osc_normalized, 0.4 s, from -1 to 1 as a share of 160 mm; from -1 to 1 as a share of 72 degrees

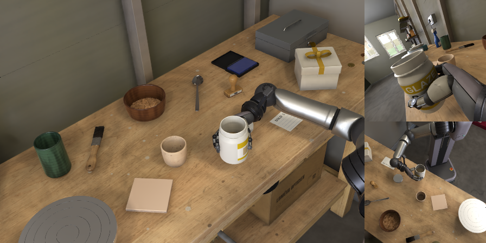R 315 -410 972, 12 95 -29, 99 -13 0, 69, tips 12 -2 104, 17 80 106, 3 79 106, -11 79 103. Camera 419 375 1724, 2 -77 -64, -100 4 -9

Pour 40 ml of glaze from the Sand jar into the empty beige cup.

[0.223, -0.328, 0.011, -0.072, 0.024, -0.172, -0.35, 0.000, 0.000, 0.000, 0.000, 0.000, 0.000, 0.000, 0.000, 0.000, 0.000, 0.000, 0.000]
